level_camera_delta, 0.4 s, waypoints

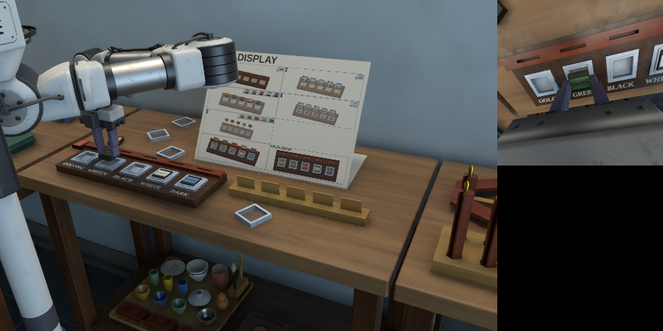R -380 512 1106, 0 100 0, 88 0 -47, 36. Base. Camera 1377, -2 46 89, 100 4 0

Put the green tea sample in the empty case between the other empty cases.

R500518500500500500491 B500500500
